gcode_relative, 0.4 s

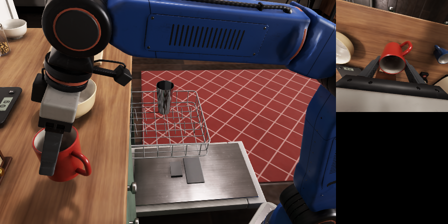R 727 483 1003, 23 25 -94, -74 67 0, 81. Camera 344 615 1398, 48 -60 -64, -76 -64 4

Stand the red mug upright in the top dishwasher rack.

G91 G1 X-2.6 Y-30.1 Z-0.6 A-0.1 B0.0 C-2.3 S71.3
